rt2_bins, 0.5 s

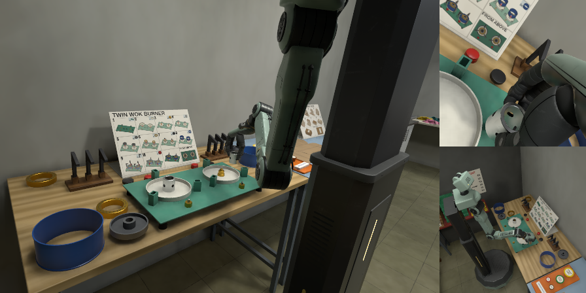R 486 -237 116, 0 -1 -100, 99 -11 0, 37, tips 20 26 149, 31 83 150, 8 82 150, -13 50 68. Base. Camera -289 588 503, 70 -65 -30, -65 -75 10

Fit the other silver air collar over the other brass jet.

0 108 201 139 128 127 181 205 128 128 128 128 128 128 128 128 128 128 129 127 128 128 128
